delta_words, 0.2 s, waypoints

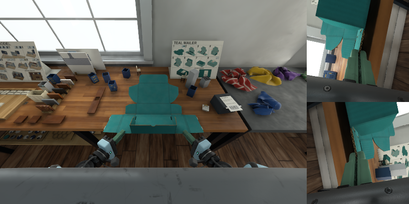R 168 517 219, -45 23 86, 0 -97 26, 2. L -162 518 221, 46 23 86, 0 97 -26, 2. Base. Head 0 50. Camera 1360, 0 77 64, 100 0 0

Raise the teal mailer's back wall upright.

R right 3 down 20 near 7 tipaway 8 cw 1 close 2 L left 1 down 18 near 7 tipaway 9 close 2 B500500500
